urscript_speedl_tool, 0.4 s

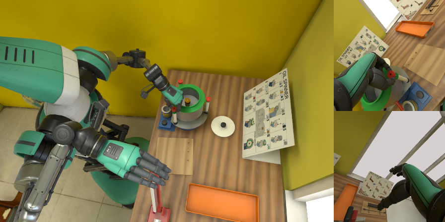R -92 558 148, 46 87 -19, 80 -50 -33, 96, tips 15 -12 123, 21 106 124, 4 106 125, -13 107 122, -28 104 102. L -35 885 521, 0 100 0, -85 0 53, 9, tips 15 -29 124, 15 -62 125, 7 -45 63, -10 -43 56, -22 -42 51. Base. Camera 1129, -7 86 50, 100 8 0

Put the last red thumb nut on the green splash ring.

speedl(in_tool([0.000, 0.000, 0.000, 0.00, 0.00, 0.00]), a=5) # right
rq_move(0) # right
set_thumb([0.000, 0.000, 0.000]) # right
set_index([0.000, 0.000, 0.000]) # right
set_middle([0.000, 0.000, 0.000]) # right
set_ring([0.000, 0.000, 0.000]) # right
set_little([0.000, 0.000, 0.000]) # right
speedl(in_tool([0.000, -0.001, 0.022, 0.00, 0.00, 0.00]), a=5) # left
rq_move(255) # left
set_thumb([0.000, 0.000, 0.000]) # left
set_index([0.000, 0.000, 0.000]) # left
set_middle([0.000, 0.000, 0.000]) # left
set_ring([0.000, 0.000, 0.000]) # left
set_little([0.000, 0.000, 0.000]) # left
set_base([0.000, 0.000, 0.000])
